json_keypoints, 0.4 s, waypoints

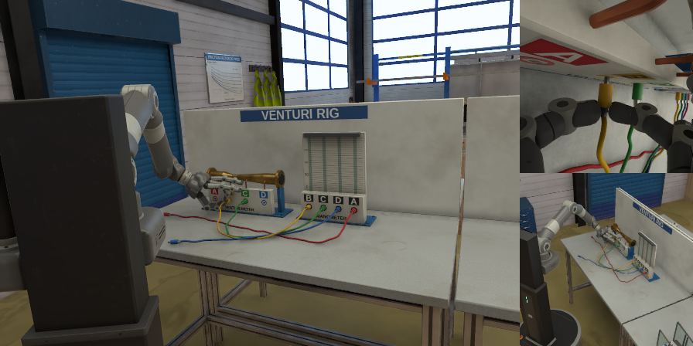R 725 -229 57, 3 -81 -59, -31 -57 76, 7, tips 0 -18 158, 30 94 177, 0 12 161, -30 95 177. Base. Camera -824 -316 479, 98 -4 -20, -5 -100 -6
{"arm": {"points": [721.4, -132.8, 128.4, 728.9, -221.9, 47.3, 720.7, -237.1, 67.6], "thumb": [0.0, -17.7, 158.2], "index": [30.3, 94.5, 176.7], "middle": [0.0, 12.2, 161.0], "ring": [-30.3, 94.7, 176.6]}, "base": [0.0, 0.0, 0.000]}

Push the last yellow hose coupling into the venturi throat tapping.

{"arm": {"points": [726.4, -136.7, 129.5, 732.9, -227.7, 51.0, 726.8, -239.1, 66.2], "thumb": [0.0, 0.2, 146.2], "index": [30.3, 94.4, 176.8], "middle": [0.0, -15.8, 140.9], "ring": [-30.3, 94.1, 176.7]}, "base": [0.2, 0.0, 0.000]}
